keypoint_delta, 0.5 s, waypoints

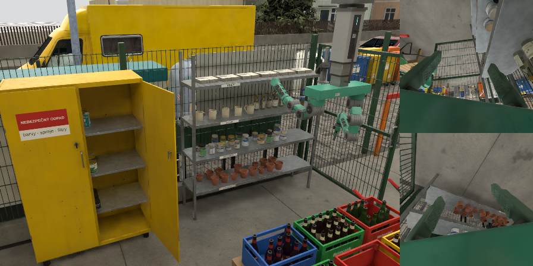R 1434 1264 3105, -13 99 11, -40 5 -91, 104. L 878 897 3260, 43 87 23, -9 -22 97, 104. Base. Camera 2238, 0 36 93, 100 0 0

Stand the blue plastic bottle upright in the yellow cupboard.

R506508505528485505552514529 L500516488477495514483510519
